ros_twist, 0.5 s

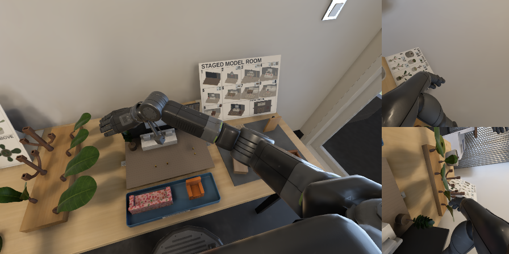R 532 127 161, 63 17 -76, -24 97 2, 96, tips 15 -27 114, 21 120 116, 4 120 118, -13 120 113, -28 114 95. L 249 485 377, 81 -57 13, -57 -82 -3, 96, tips 15 12 123, 21 -106 124, 4 -106 125, -13 -107 122, -28 -104 102. Base. Head -14 50. Camera 66 -16 664, 62 -16 -77, -25 -97 0

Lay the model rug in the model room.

right_twist: {linear: {x: -0.052, y: -0.175, z: -0.043}, angular: {x: 0.05, y: 0.25, z: -0.65}}
right_gripper: {position: 0.096}
right_thumb: {thumb_x: 0.001, thumb_y: 0.008, thumb_z: 0.004}
right_index: {index_x: 0.000, index_y: -0.008, index_z: 0.004}
right_middle: {middle_x: 0.000, middle_y: -0.009, middle_z: 0.003}
right_ring: {ring_x: 0.000, ring_y: -0.014, ring_z: 0.009}
right_little: {little_x: -0.001, little_y: -0.005, little_z: 0.003}
left_twist: {linear: {x: 0.000, y: -0.001, z: 0.000}, angular: {x: 0.00, y: 0.00, z: 0.00}}
left_gripper: {position: 0.096}
left_thumb: {thumb_x: 0.000, thumb_y: 0.000, thumb_z: 0.000}
left_index: {index_x: 0.000, index_y: 0.000, index_z: 0.000}
left_middle: {middle_x: 0.000, middle_y: 0.000, middle_z: 0.000}
left_ring: {ring_x: 0.000, ring_y: 0.000, ring_z: 0.000}
left_little: {little_x: 0.000, little_y: 0.000, little_z: 0.000}
cmd_vel: {linear: {x: 0.000, y: 0.000}, angular: {z: 0.000}}
head: {pan: 0.00, tilt: 0.00}
